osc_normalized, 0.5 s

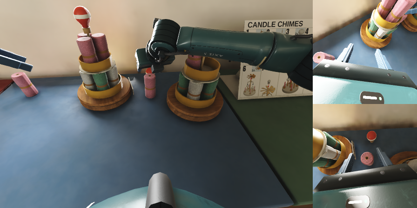R 587 39 138, 67 25 -70, 34 -94 0, 66. L 502 418 192, 53 -48 -70, -67 -74 0, 66. Base. Head 1 43. Camera 112 2 393, 73 2 -68, 2 -100 0

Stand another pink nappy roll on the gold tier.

[0.000, 0.000, 0.000, 0.000, 0.000, 0.000, -0.19, 0.340, 0.638, -0.248, 0.003, 0.009, 0.229, -0.20, 0.000, 0.000, 0.000, 0.000, 0.000]
